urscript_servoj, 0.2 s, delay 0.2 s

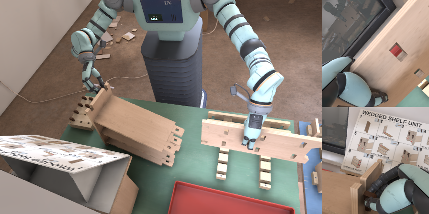R joints 48 42 -16 117 70 -97 98, 551 -140 1103, 25 53 -81, 97 -18 17, 4, tips 13 31 104, 18 47 104, 4 48 105. L joints 60 45 -5 64 73 -99 30, 657 396 1046, 0 0 -100, -100 4 0, 7, tips 13 -28 104, 19 -47 105, 4 -47 105. Torso joints 266. Base. Camera 991 298 1692, -53 -26 -81, -23 96 -15
servoj([0.8457, 0.7370, -0.2761, 2.0439, 1.2272, -1.6862, 1.7108]) # right
rq_move(243) # right
set_thumb([0.013, 0.031, 0.104]) # right
set_index([0.018, 0.047, 0.104]) # right
set_middle([0.004, 0.048, 0.105]) # right
servoj([1.0484, 0.7905, -0.0911, 1.1105, 1.2730, -1.7220, 0.5268]) # left
rq_move(234) # left
set_thumb([0.013, -0.028, 0.104]) # left
set_index([0.019, -0.047, 0.105]) # left
set_middle([0.004, -0.047, 0.105]) # left
set_torso([0.266])
set_base([0.000, 0.000, 0.0000])

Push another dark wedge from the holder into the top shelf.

servoj([0.8969, 0.7465, -0.2922, 1.9696, 1.3330, -1.7490, 1.7672]) # right
rq_move(255) # right
set_thumb([0.015, 0.049, 0.096]) # right
set_index([0.017, 0.037, 0.100]) # right
set_middle([0.004, 0.040, 0.101]) # right
servoj([1.0487, 0.7919, -0.0910, 1.1146, 1.2746, -1.7264, 0.5301]) # left
rq_move(255) # left
set_thumb([0.015, -0.051, 0.094]) # left
set_index([0.017, -0.034, 0.100]) # left
set_middle([0.004, -0.040, 0.101]) # left
set_base([0.000, 0.000, 0.0001])
